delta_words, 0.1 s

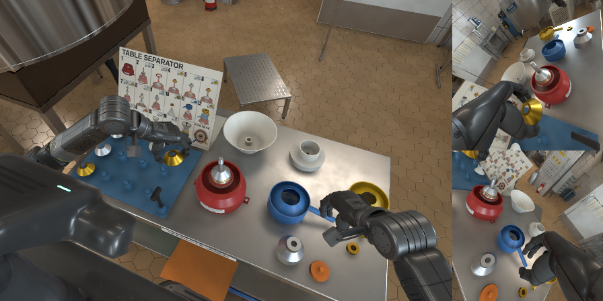R 260 616 255, 0 100 1, -13 0 99, 26, tips 15 26 124, 24 67 125, 7 67 125, -10 41 66, -21 40 59. L -152 631 461, 0 100 0, -92 0 -38, 56, tips 15 -11 125, 24 -82 126, 6 -81 125, -10 -41 62, -22 -39 56. Base. Camera 810, 1 79 61, 100 -1 0

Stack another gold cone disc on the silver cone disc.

R right 0 tipaway 0 open 1t500500500i501501500m500500500r500500499l500500499 L right 52 up 23 near 5 tipaway 0 close 4t500498500i500501500m500501500r500500500l500500500 B500500500
